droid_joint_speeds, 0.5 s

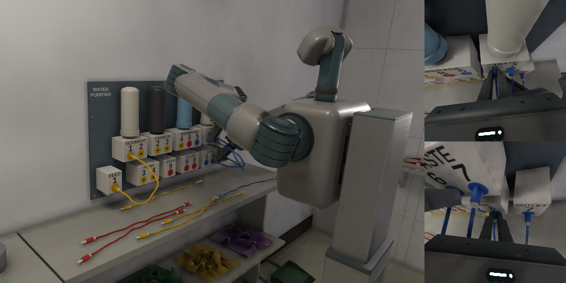R joints 99 57 -117 123 -131 40 -88, 639 -221 108, 56 35 -75, 2 -91 -41, 14. L joints 107 -4 -102 93 -108 75 -77, 640 -177 221, 54 -9 -83, -1 -99 11, 14. Torso joints 726. Camera -342 969 590, 63 -74 -25, -75 -66 6

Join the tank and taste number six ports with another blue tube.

[0.01, 0.01, 0.01, 0.01, 0.00, 0.01, 0.01, 0.78, 0.00, -0.01, 0.00, -0.01, 0.01, 0.01, -0.01, 0.78, 0.000]
